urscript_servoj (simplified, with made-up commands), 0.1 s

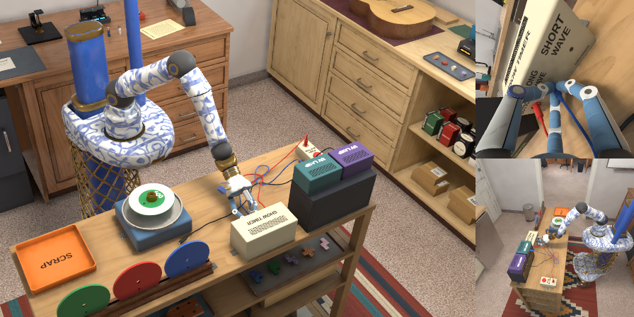R joints -22 48 -7 106 -139 32 -16, 685 91 47, 83 -15 -53, -52 10 -85, 5, tips 0 -9 143, 9 6 145, -10 7 145. Torso joints 542. Base. Camera 1575 -841 1385, -55 53 -64, 66 75 5
servoj([-0.3869, 0.8301, -0.1213, 1.8490, -2.4318, 0.5566, -0.2722])
rq_move(246)
set_thumb([0.000, -0.009, 0.143])
set_index([0.009, 0.006, 0.145])
set_middle([-0.010, 0.007, 0.145])
set_torso([0.542])
set_base([0.000, 0.000, 0.0000])

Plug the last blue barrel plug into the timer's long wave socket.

servoj([-0.3830, 0.8392, -0.1235, 1.8337, -2.4332, 0.5549, -0.2734])
rq_move(216)
set_thumb([0.000, 0.006, 0.134])
set_index([-0.021, -0.009, 0.120])
set_middle([0.020, -0.008, 0.121])
set_base([0.000, 0.000, -0.0002])
